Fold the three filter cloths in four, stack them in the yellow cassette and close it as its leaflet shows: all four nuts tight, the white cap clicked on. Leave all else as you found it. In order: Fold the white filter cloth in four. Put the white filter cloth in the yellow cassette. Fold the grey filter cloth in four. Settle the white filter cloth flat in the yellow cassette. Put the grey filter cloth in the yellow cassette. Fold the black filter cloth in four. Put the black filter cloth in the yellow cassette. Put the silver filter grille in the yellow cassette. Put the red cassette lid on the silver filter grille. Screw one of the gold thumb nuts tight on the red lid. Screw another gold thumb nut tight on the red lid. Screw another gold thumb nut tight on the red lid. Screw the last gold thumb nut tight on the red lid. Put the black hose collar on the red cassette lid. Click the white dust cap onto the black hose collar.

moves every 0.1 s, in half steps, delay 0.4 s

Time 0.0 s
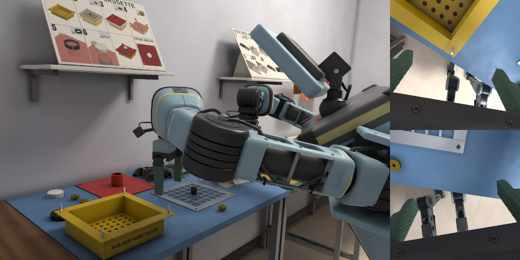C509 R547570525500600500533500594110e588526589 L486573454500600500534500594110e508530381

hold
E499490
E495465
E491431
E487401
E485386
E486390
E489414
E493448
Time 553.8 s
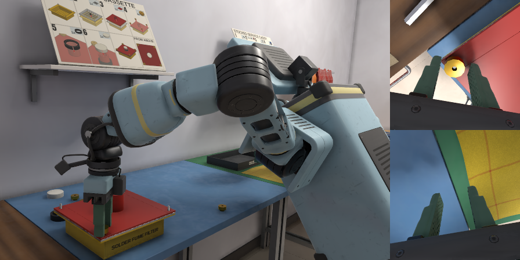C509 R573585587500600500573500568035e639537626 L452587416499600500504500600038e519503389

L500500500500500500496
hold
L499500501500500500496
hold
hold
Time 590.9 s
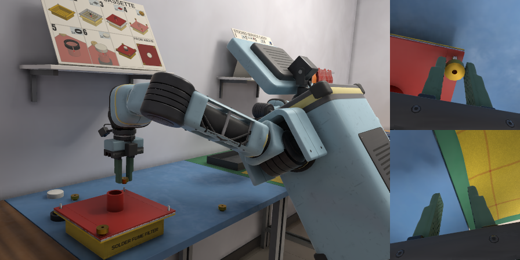C509 R573585587500600500573500568035e639537626 L449581485500600500567500574026e485514419

hold
hold
hold
hold
L501500501
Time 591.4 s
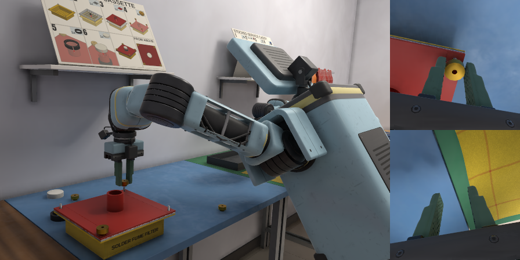C509 R573585587500600500573500568035e639537626 L449583485500600500567500574026e485514419

L501502501
hold
L500502500
L500502500
L500504500
L500504500
L500504500
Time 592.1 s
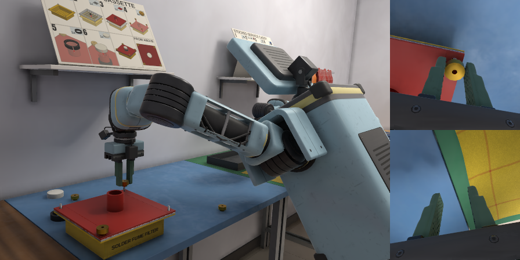C509 R573585587500600500573500568035e639537626 L449583485500600500567500574026e485514419

hold
L500502500
L500504500
L500500500
hold
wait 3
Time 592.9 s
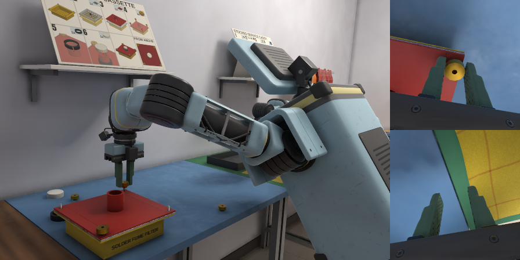C509 R573585587500600500573500568035e639537626 L449584485500600500567500574026e485514419

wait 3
L500502500
hold
hold
L500504500500510500500
L500504500500524500500
L500504500500534500500
L500502500500538500500
L501502501500538500500
L501504501499538499500
L500502500499538499500
L500502500501538499500
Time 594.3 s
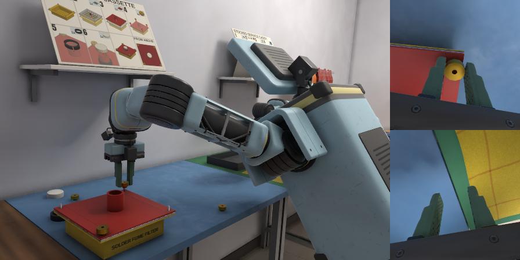C509 R573585587500600500573500568035e639537626 L449584485500600500580500560026e485515419

L500502500501538499500
L500502500500536500500
L500502500499526501500
L500502500500512500500
L500502500
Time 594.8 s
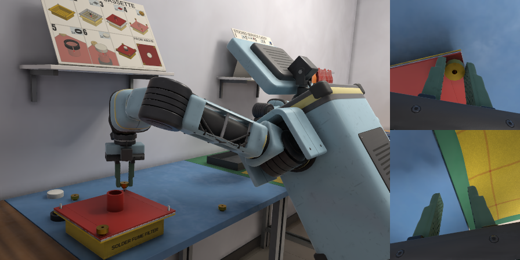C509 R573585587500600500573500568035e639537626 L449585485500600500596500529026e484516418

L500502500500500500500
L500502500
hold
hold
hold
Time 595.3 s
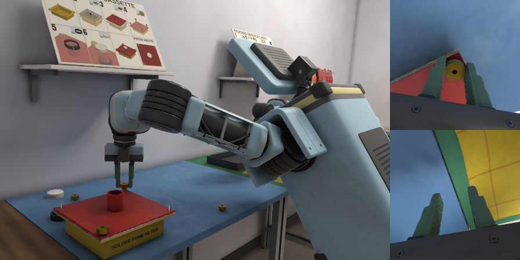C509 R573585587500600500573500568035e639537626 L449585485500600500599500513026e484517418

L500502500500510500500
L500502500500524500500
L500504500500534500500
L500504500500538500500
L500504500500538500500
L500504500500538500500
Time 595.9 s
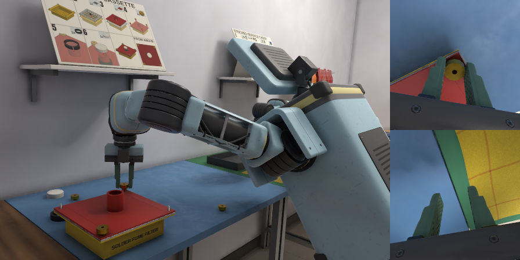C509 R573585587500600500573500568035e639537626 L449586485500600500600500508026e484517418

L500504500500538500500
L499502499500538500500
L499502499500528500500
hold
L499504499
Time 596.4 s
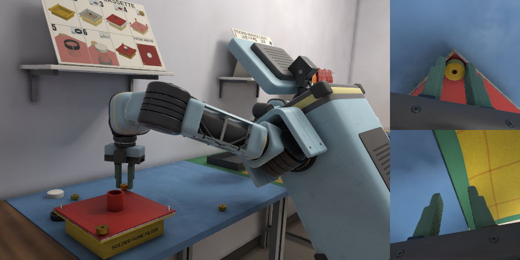C509 R573585587500600500573500568035e639537626 L449586485500600500597500474026e484518418

hold
hold
L499504499500500500506
hold
hold
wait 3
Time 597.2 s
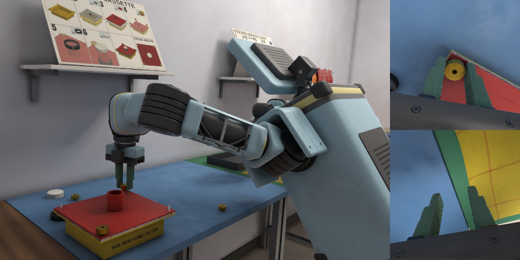C509 R573585587500600500573500568035e639537626 L449586485500600500591500458026e484519418

L499504499500502500500
L499504499500512500500
L499504499500524500500
L499504499500530500500
L497504500500532500500
L497504500499532501500
L497504500499530501500
L499504499500530500500
L499504499500532500500
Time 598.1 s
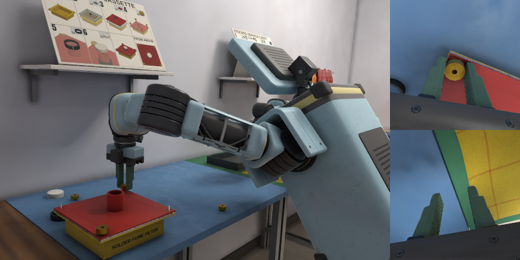C509 R573585587500600500573500568035e639537626 L449586485500600501582500443026e484519417

L499504499500532500500
L499504499500530500500
L499504499500530500500
L497504500500532500500
L499504499500532500500
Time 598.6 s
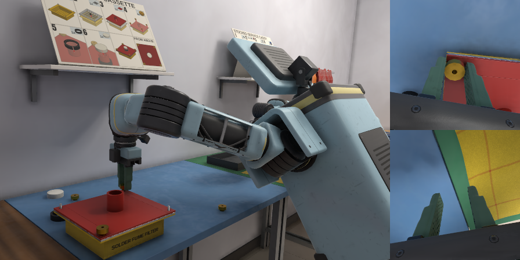C509 R573585587500600500573500568035e639537626 L449586485500600500562500421026e483520417

L499504499500530500500
L497502497499530499500
L497502497500532500500
L499504499499532501500
L499504499499528501500
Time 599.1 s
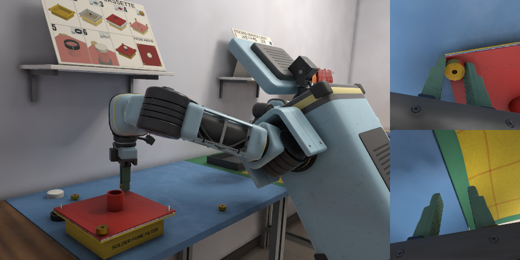C509 R573585587500600500573500568035e639537626 L449586485500600501537501407026e483521417

L499504499500516500500
hold
hold
L499502499500506500500
L499502499500528500500
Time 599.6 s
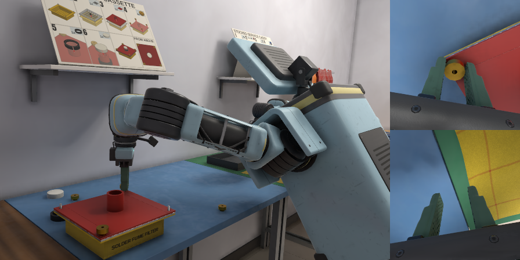C509 R573585587500600500573500568035e639537626 L449586485500600500511500401026e483521417

L497504497500550500500
L497504497500560500500
L497504497500562500500
L497502497499564499500
L497502497497558500500
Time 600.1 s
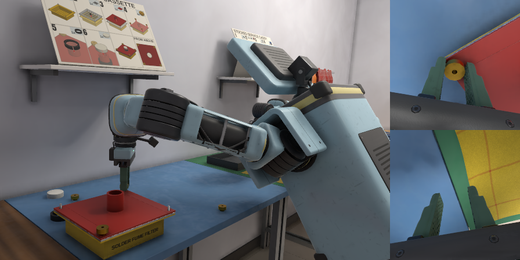C509 R573585587500600500573500568035e639537626 L449586485500600500496500400026e483522416

L499502499499534501500
hold
L499502499500502500500
hold
hold
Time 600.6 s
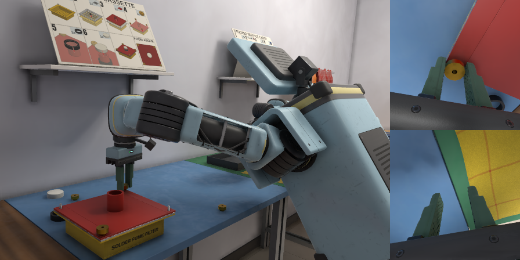C509 R573585587500600500573500568035e639537626 L449586484500600500445500416026e483522416

L500500500500500500515
hold
hold
hold
hold
hold
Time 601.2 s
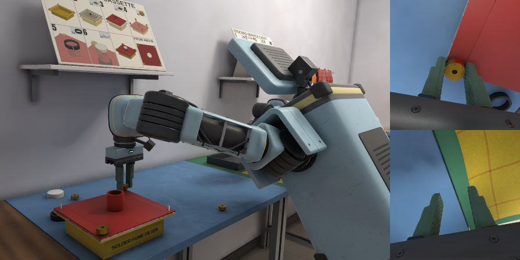C509 R573585587500600500573500568035e639537626 L449586484500600500443500418035e483522416

L500500500500490500500
L499500501500454500500
L499500501500418500500
L499500501500402500500
L499500501501400501500
L499500499501400501500
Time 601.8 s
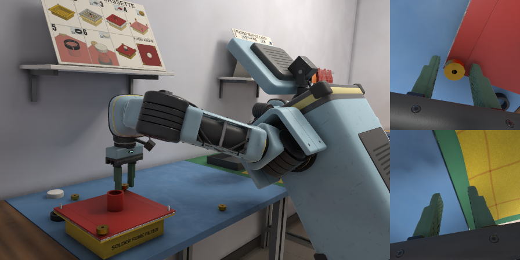C509 R573585587500600500573500568035e639537626 L449586484500600500456500410041e483522416

L499500499500398500500
L500500500500400500500
L500500503500400500500
L500500503500398500500
L500498500500398500500
